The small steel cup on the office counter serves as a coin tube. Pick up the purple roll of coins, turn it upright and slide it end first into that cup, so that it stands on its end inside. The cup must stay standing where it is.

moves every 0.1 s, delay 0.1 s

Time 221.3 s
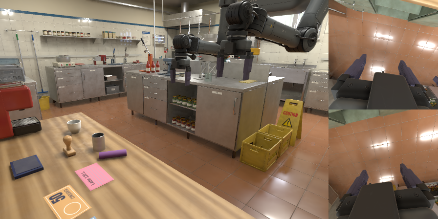C518 R520550513500600500432500573094e590504571 L562530431500600500432500573094e642494467

hold
B501500504
B505499515
B510497529
B515496543
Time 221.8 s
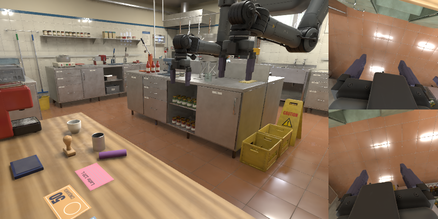C518 R520550509500600500430500571094e588504569 L564530428500600500429500571094e643494467

B519496554
B522496563
B524495569
B525495571
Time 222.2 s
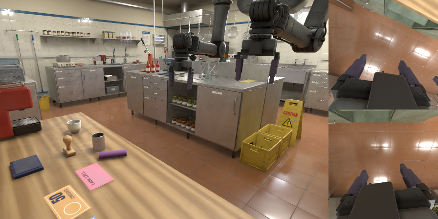C518 R519550479500600500417500556094e573504551 L578530408500600500417500555094e649494462

B525495571
B523495567
B521496561
B517497551
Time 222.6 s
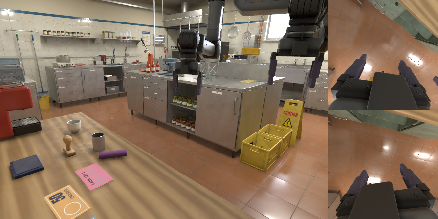C518 R524550451500600500408500539094e565504535 L595530393500600500408500539094e653494459

B513497540
B509498526
B504499512
hold
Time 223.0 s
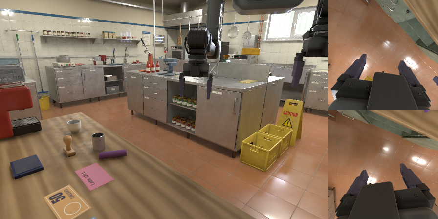C518 R529550436500600500404500529094e561504521 L606530386500600500404500529094e658494458

hold
hold
hold
hold
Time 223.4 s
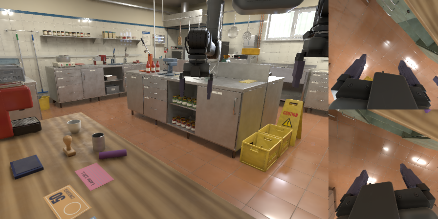C518 R529550436500600500404500529094e561504521 L606530386500600500404500529094e658494458

R493500498499503501462
R485501495497506503500
R472502491495510505500
R460503487493515507500
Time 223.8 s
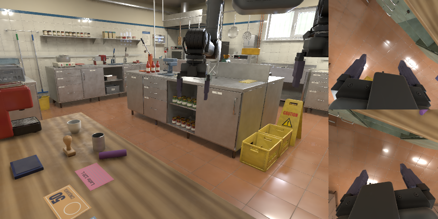C518 R523551434496600496407498538094e558504520 L607530386500600500404500529094e658494458

R451502484492519509500
R448502484491520510500
R447502483490520510500
R447503484490521510500
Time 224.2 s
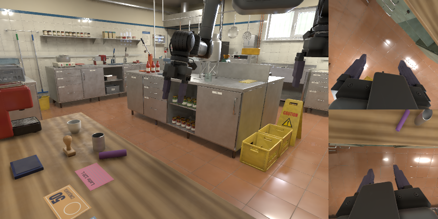C518 R501552427480597487423493564056e547502517 L606530386500600500404500529094e658494458

R447503484491521510500
R447502484491520510500
R447501484490520510500
R447502485490520510500
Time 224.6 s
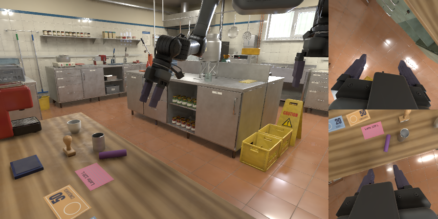C518 R480553421464592483444493583056e539500512 L606530386500600500404500529094e658494458

R450502486491519510500
R455501488492518509500
R468501491494513507500
R481500494497508504500
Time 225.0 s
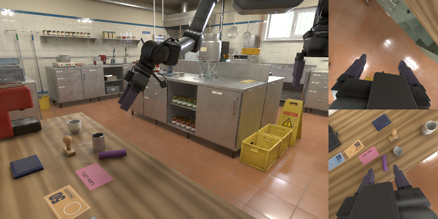C518 R460554415447584485470499595056e532494501 L606530386500600500404500529094e658494458

R491500498
R497500499499501501500
hold
hold
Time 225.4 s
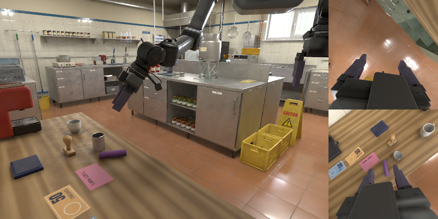C518 R456554414445582485475500597056e531492497 L606530386500600500404500529094e658494458

hold
R500504500e499504501 L500504500e500504500
R500511501e499511501 L500511500e500511500
R500518501e500518501 L500518501e500518500
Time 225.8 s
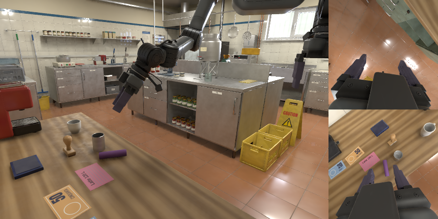C518 R456556414444582485475500597056e530494497 L606532386500600500404500529094e658496458

R501523500e501521499 L500523500e500521500
R500527500e501521498 L500527500e500522501
R500524500e500520499 L500524500e500521501
R500520500e500520500 L500520500e500520500
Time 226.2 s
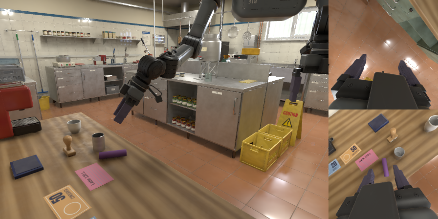C518 R456567414445582485475500597056e531504497 L606543386500600500404500529094e658506458

R500518500e500520500 L500518499e500520500
R500520500e500520500 L500520500e500520500
R500520500e500520500 L500519500e500520500
R500520500e500520500 L500520500e500520500
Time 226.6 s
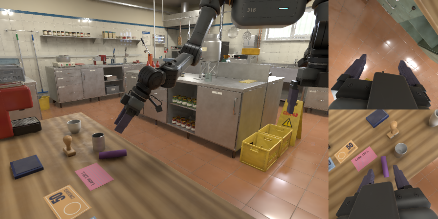C518 R456576414445582485475500597056e531512497 L607552386500600500404500529094e658515458

R500519500e500520500 L500519500e500520500
R500518500e499520501 L500518500e500520500
R500513500e499520502 L500514500e500520499
R500507500e499513502 L500507500e500512499
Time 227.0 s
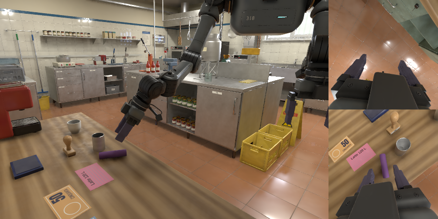C518 R456583414445582485475500597056e531519497 L607559386500600500404500529094e658521458

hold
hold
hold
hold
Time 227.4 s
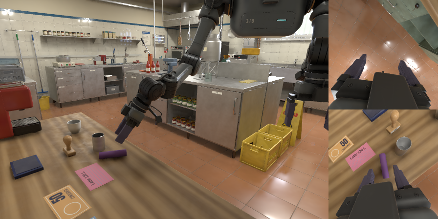C518 R456584414444582485475500597056e530522498 L606560386500600500404500529094e658524458

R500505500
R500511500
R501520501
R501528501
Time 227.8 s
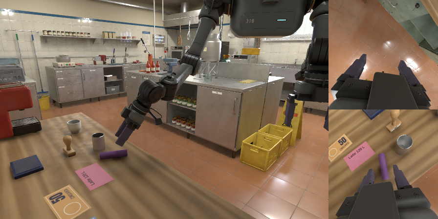C518 R456587414444582485475500597056e531522497 L607560386500600500404500529094e658524458

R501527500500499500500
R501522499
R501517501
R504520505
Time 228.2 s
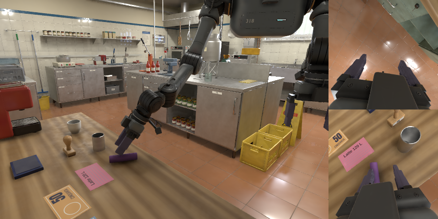C518 R455595412444581483474502597055e532521493 L606560386500600500404500529094e658524458

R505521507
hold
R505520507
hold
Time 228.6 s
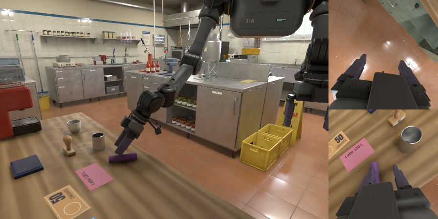C518 R455595412444581481474504596055e532521494 L606560386500600500404500529094e658524458

R505519507
R505515507
R506509506
R511497504506501499500
R518485500506501499500 L502500501
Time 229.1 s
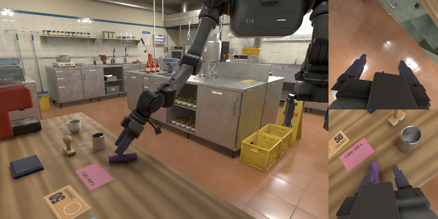C518 R456595413444581483474502597056e532522494 L606560386500600500404500529094e658524458

R522481492504500500500
R524486489503500500500
R521494491503501499500
R514498494503501499500
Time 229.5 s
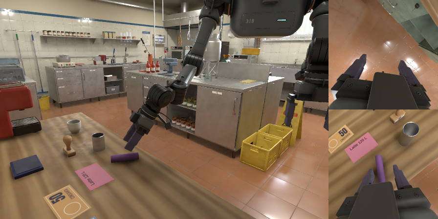C518 R466589410445583488475498597056e534523494 L606560386500600500404500529094e658524458

R506499497
R502500500
hold
hold
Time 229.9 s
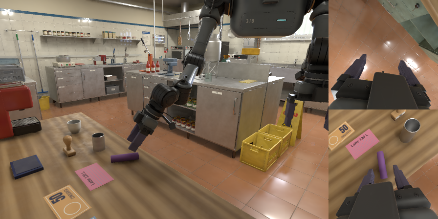C518 R469589409445583490475496597056e535522492 L606560386500600500404500529094e658524458

R501505498498500501500
R502510497496500501500
R502520498496500501500
R500525499
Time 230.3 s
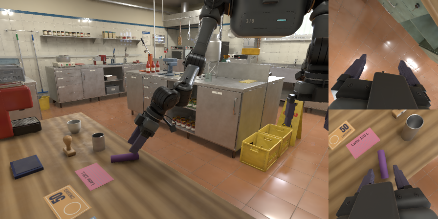C518 R469593408444582486476499597056e537522492 L607560386500600500404500529094e658524458

R500522499
R500513499
R500506500
R500502500
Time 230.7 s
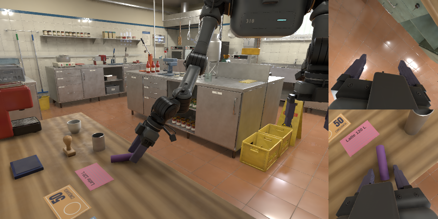C518 R469600408444582486476500597056e537521489 L606560386500600500404500529094e658524458

hold
R500500500
R500500500500500500460
R500500501500500500460
R500500500500500500460
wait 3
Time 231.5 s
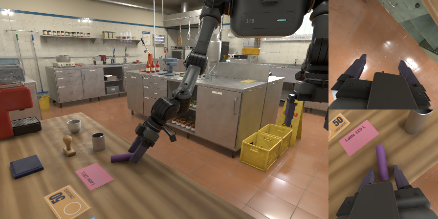C518 R469600408444582486476500597056e537521488 L606560386500600500404500529094e658524458

hold
hold
R500500500500500500460
R500500500500500500468
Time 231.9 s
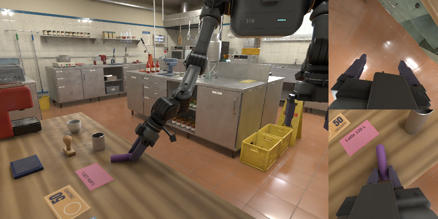C518 R469600408444582486476500597025e537521488 L606560386500600500404500529094e658524458

hold
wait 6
R500493500
R499485500
R497471501498502498500
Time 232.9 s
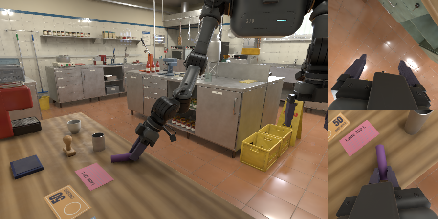C518 R469599408444582486475500597024e537521489 L607560386500600500404500529094e658524458

R496461503495506496500
R492458504490511492500
R489462507486516487500
R486468508484520485500
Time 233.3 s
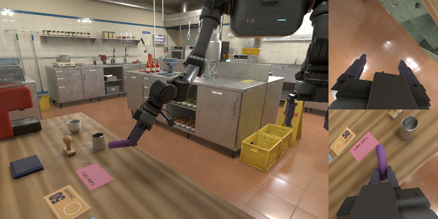C518 R467582410451585483488513598024e538524495 L607560386500600500404500529094e658524458

R485475509484521485500
R484479509484520485500
R482482511483520485500
R480485511483520485500
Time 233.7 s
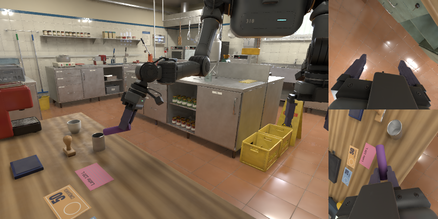C518 R460571414466590474524535591024e542523489 L607560386500600500404500529094e658524458

R479488511484520485500
R478490512484520485500
R478492512484520485500
R479495512484520485500
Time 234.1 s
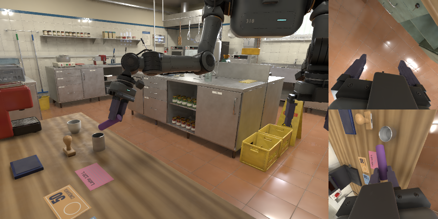C518 R451567419478589460559545567024e543517479 L606560386500600500404500529094e658524458

R479497511483520485500
R479498511483520485500
R480498511484520485500
R482498510484520485500
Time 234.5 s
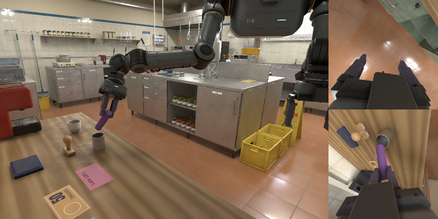C518 R443566423483582445582542538024e539510472 L607560386500600500404500529094e658524458

R483497508484520485500
R485497507484520484500
R487497506484520484500
R491497504484519486500
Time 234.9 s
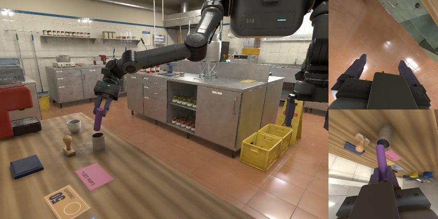C518 R435565427482570431597525501024e531501467 L607560386500600500404500529094e658524458

R493497502486517487500
R496498500490512490500
R498499500494508494500
R500500501497504497500
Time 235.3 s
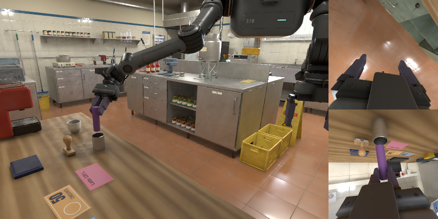C518 R432564428477559423596503474024e526494464 L607560386500600500404500529094e658524458

R500500500
R499499500
hold
hold
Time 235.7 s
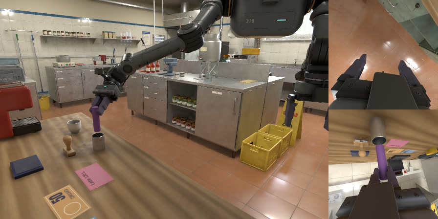C518 R432564428476558422595500470024e526493464 L607560386500600500404500529094e658524458

hold
R501504499
R501510499499499500500
R501519499
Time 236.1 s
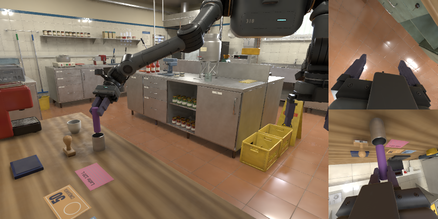C518 R432566427476558422596500471024e525493465 L607560386500600500404500529094e658524458

R500525500
R500528501
R500526501
R500520501
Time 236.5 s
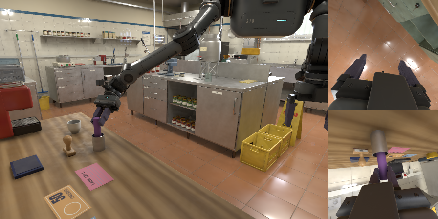C518 R433577427477557421596500471024e521496469 L607560386500600500404500529094e658524458

R500514500
R499509500
R500506500
hold
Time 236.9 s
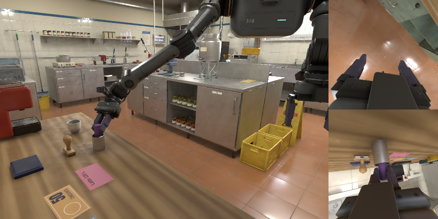C518 R432583428477557421596500471024e518498473 L607560386500600500404500529094e658524458

hold
R500501500500500500532
hold
hold
hold
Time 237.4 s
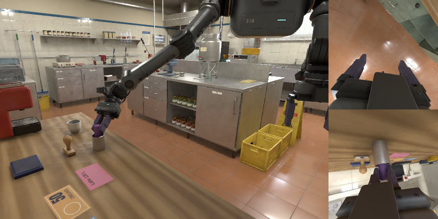C518 R432583427477557421596500471037e518498473 L606560386500600500404500529094e658524458

hold
hold
hold
hold
R501494504
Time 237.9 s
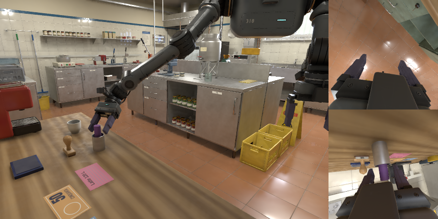C518 R432583428477557421596500471056e518498474 L606560386500600500404500529094e658524458

R503487509
R505476516
R507467522
R507462525
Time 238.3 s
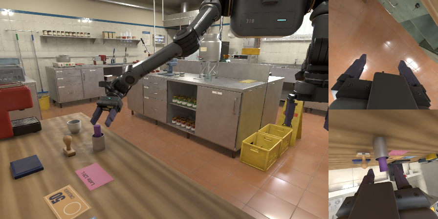C518 R434575433476557422596500471056e522497469 L607560386500600500404500529094e658524458

R507463524
R506473518
R504484511
R502492505
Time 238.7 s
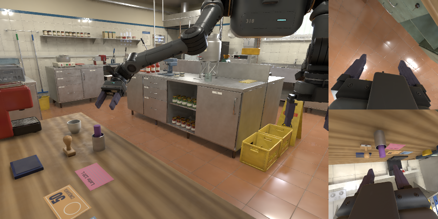C518 R437562442476557422596500471056e530496464 L606560386500600500404500529094e658524458

hold
R500500500
hold
hold
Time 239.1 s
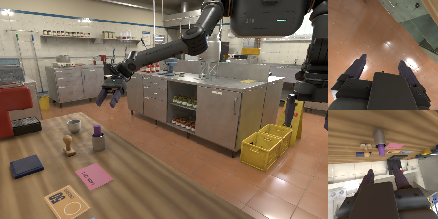C518 R437560443477557421596500471056e530496464 L606560386500600500404500529094e658524458

hold
hold
hold
hold
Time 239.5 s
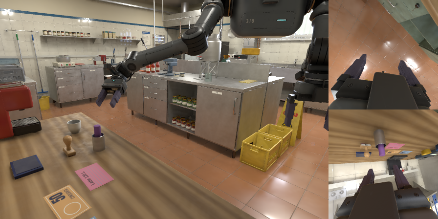C518 R437560443477557421596500471056e530496464 L606560386500600500404500529094e658524458

hold
hold
hold
hold
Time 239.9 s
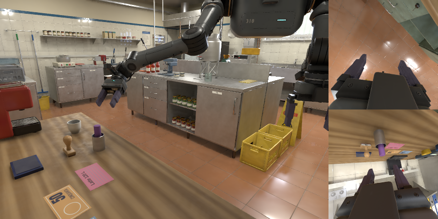C518 R437560443477557421596500471056e530496464 L606560386500600500404500529094e658524458

done
